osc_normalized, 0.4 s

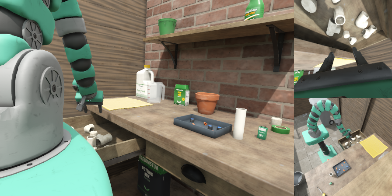R 369 477 193, 37 54 -75, -83 56 0, 58. Camera 38 -310 398, 64 75 -16, 77 -64 4

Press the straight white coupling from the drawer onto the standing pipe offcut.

[-0.064, 0.061, -0.444, 0.136, -0.080, 0.100, 0.00]
